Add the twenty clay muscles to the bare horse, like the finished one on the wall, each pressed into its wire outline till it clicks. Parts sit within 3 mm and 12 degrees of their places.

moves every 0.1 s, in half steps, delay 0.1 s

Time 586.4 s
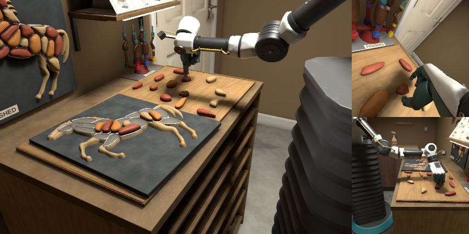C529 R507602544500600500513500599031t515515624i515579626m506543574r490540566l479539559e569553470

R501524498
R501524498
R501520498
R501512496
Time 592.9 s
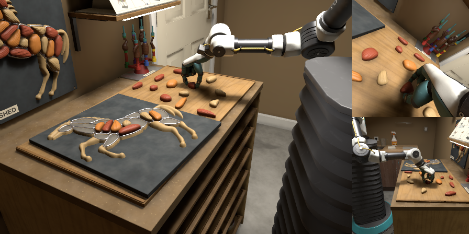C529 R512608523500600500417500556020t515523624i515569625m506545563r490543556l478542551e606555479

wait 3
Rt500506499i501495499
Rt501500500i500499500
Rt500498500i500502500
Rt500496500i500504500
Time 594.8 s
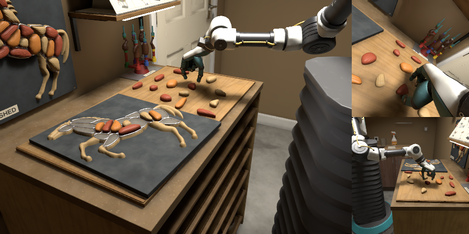C529 R512601523500600500417500556028t515517624i515576625m506543574r490541564l478540558e608551483

Rl500500501
Rr500499501l500499501
hold
Rt500497500i500503500
R501496498501506503500
R501496498501514503500t500498500i500502500
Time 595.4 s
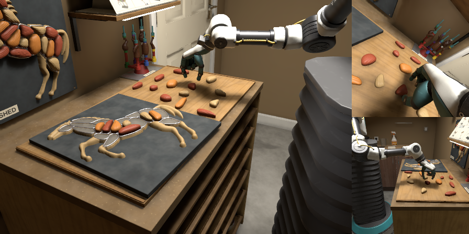C529 R512600523500600500417500556029t515516624i515577625m506543574r490540566l478539560e608551483

R501496496500518500500
R501496496500520500500
R501496498500522500500
R501498498500524500500
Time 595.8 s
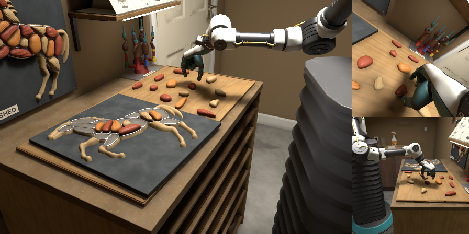C529 R512600523499600500423500564032t515515624i515579625m506543574r490540566l478539560e608553481

R501496498501524498500
R501494498501524498500
R501494498500524500500
R501496498500524500500
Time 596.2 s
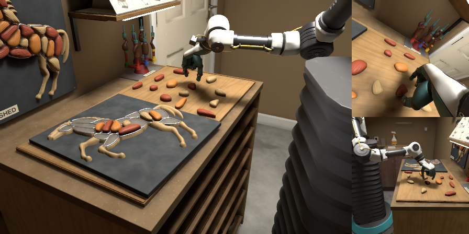C529 R512599523500600500434500575032t515515624i515579625m506543574r490540566l478539560e605556478

R499498497500524500500
R499496497500524500500
R501496498500526500500
R501496498501526498500
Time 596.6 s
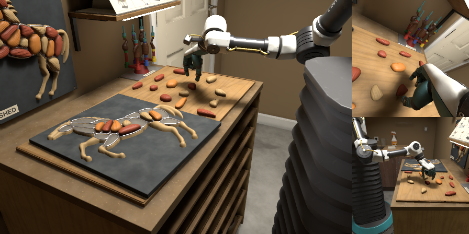C529 R512599523499600500447500585032t515515624i515579625m506543574r490540566l478539560e602558475

R501496498501528498500
R501496498501528498500
R501496498502528501500
R501496498502526501500
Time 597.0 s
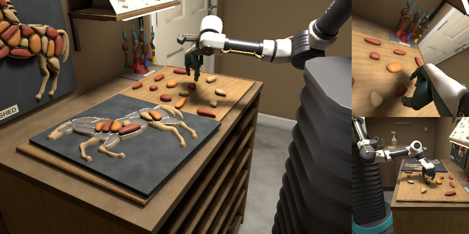C529 R512599523500600500463500593032t515515624i515579625m506543574r490540566l478539560e597561472

R501498496500526500500
R503496499500528500500
R501496498500530500500
R501496498500530500500
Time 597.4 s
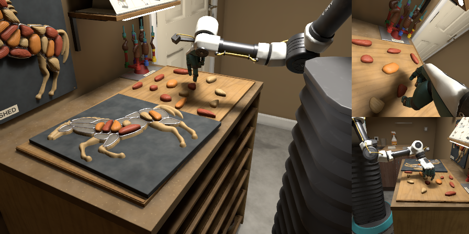C529 R512599523500600500480500598032t515515624i515579625m506543574r490540566l478539560e592562468

R499498497500528500500
R501498496500528500500
R501498498501528498500
R503498499501530498500
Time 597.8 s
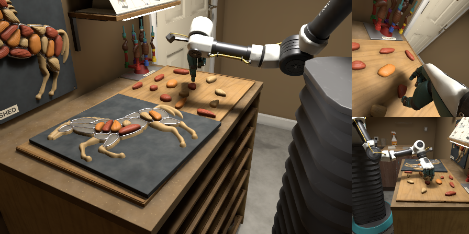C529 R512599523500600500499500600032t515515624i515579625m506543574r490540566l478539560e586563465

R501498498500528500500
R501496498500528500500
R501498496500528500500
R503496499500530500500
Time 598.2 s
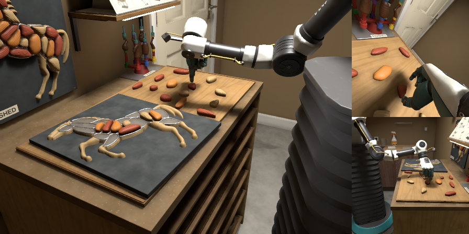C529 R512600523500600500518500598032t515515624i515579625m506543574r490540566l478539560e580562463

R503498497500528500500
R501498498500528500500
R501500496500526500500
R501500498500526500500
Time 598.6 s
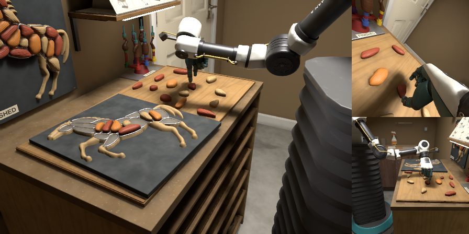C529 R512600523500600500536500593032t515515624i515579625m506543574r490540566l478539560e575561462

R503500499500524500500
R503502499500524500500
R503504497500518500500
R501508496501512498500
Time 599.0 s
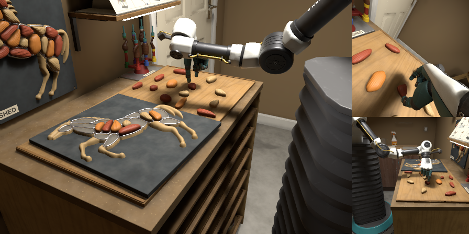C529 R513601523500600500551500586032t515515624i515579625m506543574r490540566l478539560e570559461

hold
R501500498502502501500
hold
hold
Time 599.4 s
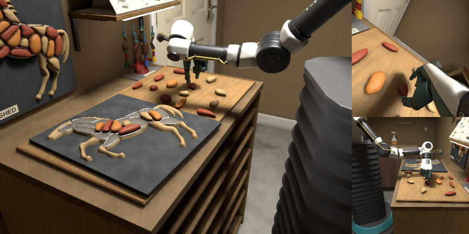C529 R512602523500600500556500583032t515515624i515579625m506543574r490540566l478539560e568558460

R503496499500500500500
R501502498
R501510498500502500500
R501518498
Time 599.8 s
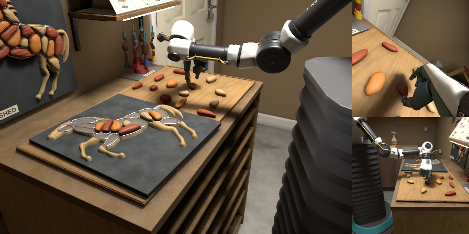C529 R513603523500600500556500583032t515515624i515579625m506543574r490540566l478539560e568559460

R501524498500502500500
R503524499
R501516498
R501508498
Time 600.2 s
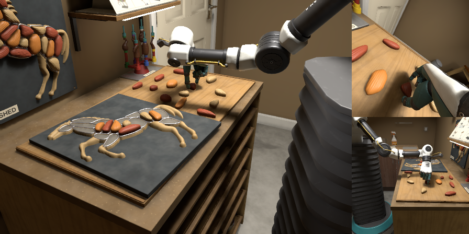C529 R513608524500600500557500582032t515515624i515579625m506543574r490540566l478539560e567559460

hold
hold
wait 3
R503494497
hold
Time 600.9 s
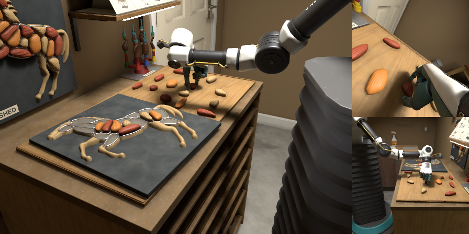C529 R512609524500600500557500582032t515515624i515579625m506543574r490540566l478539560e567559459

hold
hold
Rt500507500i500494500
Rt500503500i500498500
Rt500507499i500494499m500500499r500500499l501501499
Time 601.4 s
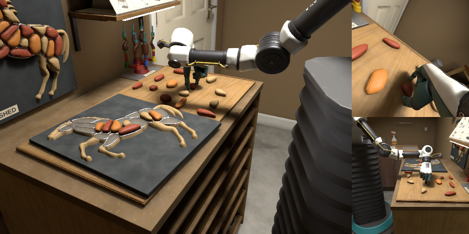C529 R513608523500600500557500582030t515516624i515578625m506543574r490540566l478539560e567559459

Rt500504500i500495500m500500501r500500501l501500500
Rm500500501
Rt500503501i500500501r500500501
Rt500502500i500498500r500500499
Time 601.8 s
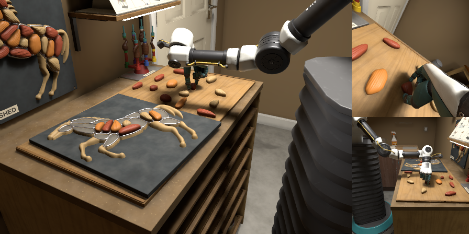C529 R513608524500600500557500582022t515521624i515573626m506543574r490540566l479539560e567559459

Rt500504499i501494499m500500497r500500497l500500498
R503496497t500502499i501495499l500500497
R503486497t500505499i500493499m500500497r500500497
R503472497t500506499i500494499m500500497r500500497l501500497
R501460498t500507499m500500497l501501498
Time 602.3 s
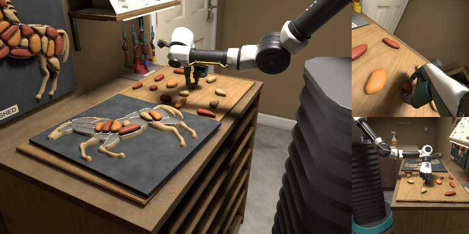C529 R513607523500600500557500582021t515521624i515571625m506543571r490540563l479539557e567559459

R501458498m500500497r500501498l500501498
R501464498t501507499i501494499m500500497r500501498
R503474499l500501498
R503484499m500501498r500501498
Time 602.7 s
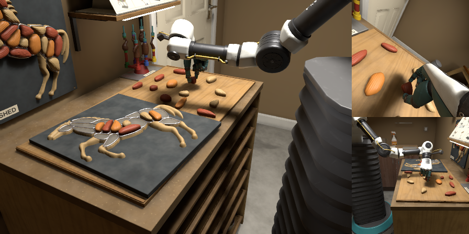C529 R513601523500600500557500582020t515522624i515571625m507543567r490541560l479540555e568558461

Rt501508499
Ri501493499m500501499
Rm500500499r499501499l500501499
hold
R497494490500496500500r500501499
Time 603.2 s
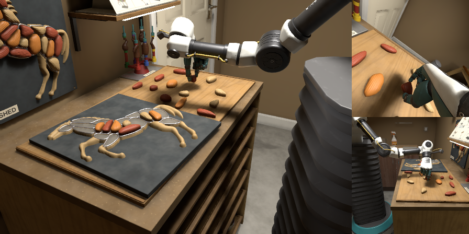C529 R513600524500600500557500582020t515523624i515571626m507544565r490542558l478541553e568558461

R488492480500488500500
R474488462500472500500
R460486444500458500500
R447484426500444500500
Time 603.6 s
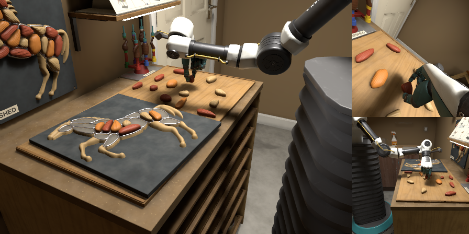C529 R509599519500600500547500588020t515523624i515571626m507544565r490542558l478542552e568559459

R440484417500436500500
R438484412500432500500
R436482411499432502500
R436480411499432502500
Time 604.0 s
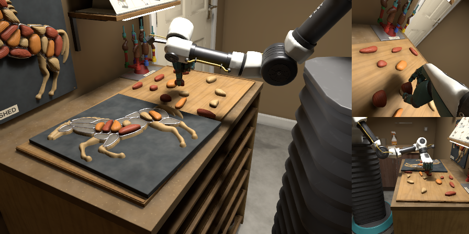C529 R498596504501600500507500600020t515523624i515571626m507544565r490542558l478542552e569564450

R436478411500432500500i500492498m500500499r500500499
R434478410502432501500t500508498i500491498l500500499
R436482411499432502500m500501499
R436488411499432502500t500509498m500501499r499501499
